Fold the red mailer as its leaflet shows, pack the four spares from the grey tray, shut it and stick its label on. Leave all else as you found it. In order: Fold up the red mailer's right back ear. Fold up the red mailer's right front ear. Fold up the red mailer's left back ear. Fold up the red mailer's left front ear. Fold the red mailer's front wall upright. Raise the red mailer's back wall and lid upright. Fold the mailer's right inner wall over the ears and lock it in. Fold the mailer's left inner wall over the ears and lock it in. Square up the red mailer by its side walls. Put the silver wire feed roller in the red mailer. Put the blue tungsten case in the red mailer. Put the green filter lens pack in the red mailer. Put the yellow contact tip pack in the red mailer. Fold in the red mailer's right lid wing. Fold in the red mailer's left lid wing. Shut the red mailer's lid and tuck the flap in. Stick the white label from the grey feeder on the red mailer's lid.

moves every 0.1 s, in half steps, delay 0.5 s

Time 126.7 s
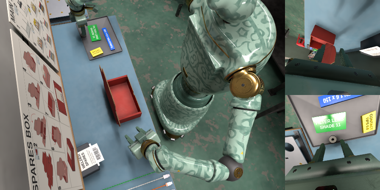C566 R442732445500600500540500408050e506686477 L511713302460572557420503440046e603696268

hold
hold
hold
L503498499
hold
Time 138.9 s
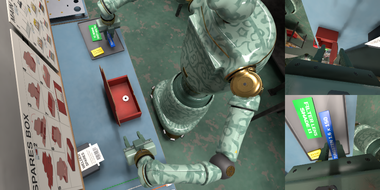C566 R478733437499600500591501541024e520701493 L511710299472567569407500462046e595695270

R528482398494502508500
R525486399494502508500
R523490397495502511500
R522494396495500511500e492506408
R522498396493500510500e502512405
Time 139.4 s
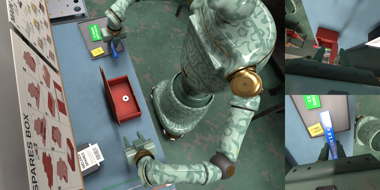C566 R484724412491600497592510539024e510695480 L511710299472567569407500462046e595695270

R522500396494502508500e506508405
R522498396496502509500e512504404
R523500395497502508500e520504402
R522500396497500505500
R521506401
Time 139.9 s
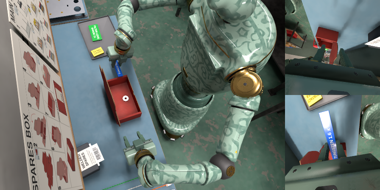C566 R490722384482598493591519537024e504693457 L511710299472567569407500462046e595695270

R516534419
R509562443
R500574471
R495570489
R496558499
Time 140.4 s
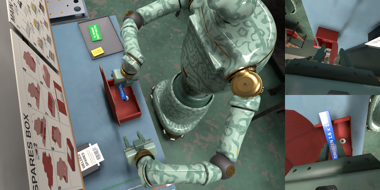C566 R496722355477597491590525535024e508693431 L511710299472567569407500462046e595694270

R496542502
R498522503
R499506502
hold
hold
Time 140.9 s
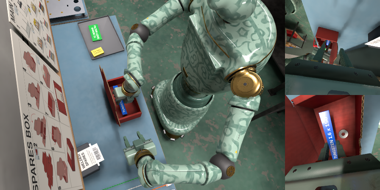C566 R497738344476597491590525535024e516700419 L511710299472567569407500462046e595694270

hold
hold
R501500503
hold
R501498503
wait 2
R500498500500500500509
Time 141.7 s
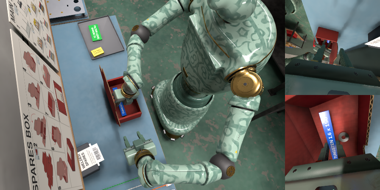C566 R496742345476597491590526535024e518703420 L511710299472567569407500462046e595694270

hold
hold
R502500501
R503492502
R513456506
R519420515
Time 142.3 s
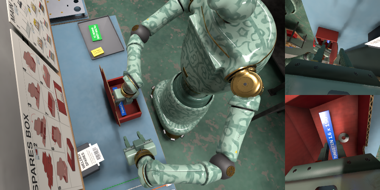C566 R496742345476597491590526535033e517703420 L511710299472567569407500462046e595694270

R513414538
R501428563501500498500
R488456586502502494500e462480571
R479480599503502492504e468492587
R476494604504502491500e473496593
R473496605506502492509e481494596
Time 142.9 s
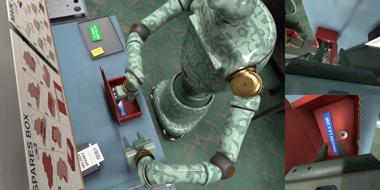C566 R498734346476597490590526535033e515700421 L511710299472567569407500462046e595694270

R472498606506500492500e488494596
R473498605503500492508e496496596
R471500604503502492500e502498593
R467502603506502492509e508498588
R459506600506502492500e514502579
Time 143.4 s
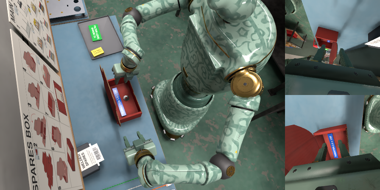C566 R495723368480598491591522535037e506695440 L511710299472567569407500462046e595695270

R454512597503502492509e517506572
R450514592503502492500e519508561
R447514590503500492503e520506549
R444514590504500493500e520504542
R447516590504502493500e517504536
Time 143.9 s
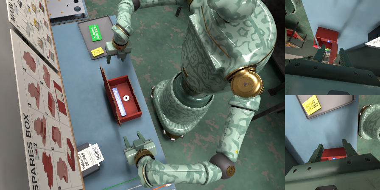C566 R487723396487599494593514535063e506695465 L511710299472567569407500462046e595694270

R448516588504502493500e514504529
R446514587503502495500
R450512582503502495500
R455512574503500495500
R464510558
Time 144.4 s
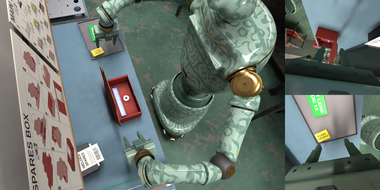C566 R474727421494600497594506534075e511697481 L511710299472567569407500462046e595694270

R474508543
R486502524
R496500507
hold
hold
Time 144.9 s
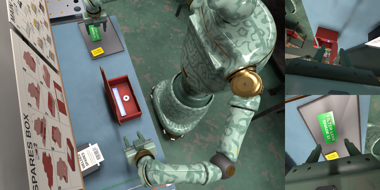C566 R460731444501600500594500533075e514697487 L511710299472567569407500462046e595695270

hold
hold
hold
R501498498
hold
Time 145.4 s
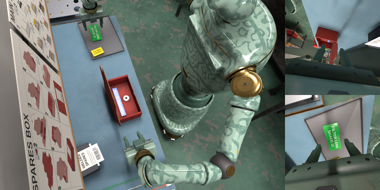C566 R456732450501600500594499533075e514697487 L511710299472567569407500462046e595695270

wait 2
R505522503e509522497
R508546506
R507550504
R505538503
R504528501
R503520499
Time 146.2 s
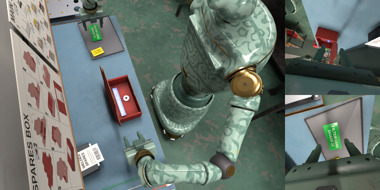C566 R456732449500600500594500533075e514697487 L511710299472567569407500462046e595695270

R502510501
hold
hold
hold
R500500500500500500476
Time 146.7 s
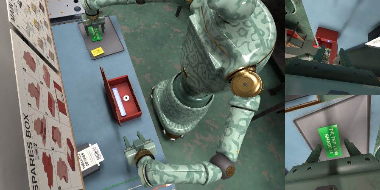C566 R458743450500600500594500533075e518704486 L511710299472567569407500462046e595695270

hold
hold
hold
hold
hold
R501456498
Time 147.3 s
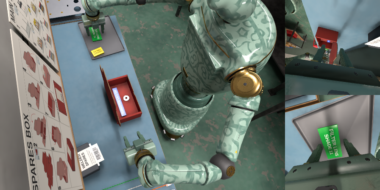C566 R458744450500600500594500533055e518705486 L511710299472567569407500462046e595695270

R506416492
R522416467
R538438436
R548464419
R553478410499498502500e483492474
R557484408e484498467
R556484405497498501500e481494461
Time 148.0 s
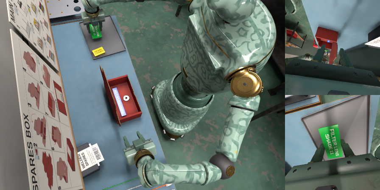C566 R458735449500600500594500533053e516700488 L511710299472567569407500462046e595695270

R556486405497498501500e478490454
R555486407499498502500e479488449
R554486409e479488442
R554486406499500502500e479488435
R548490404e481490427
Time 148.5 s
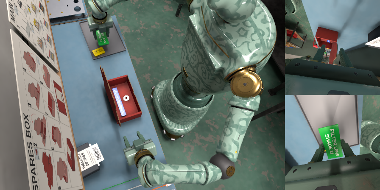C566 R470726428498600500594501534053e511694484 L511710299472567569407500462046e595695270

R543494401499498502500e487494419
R537496402e493498413
R534498400496498502500
R533500397
R533500397
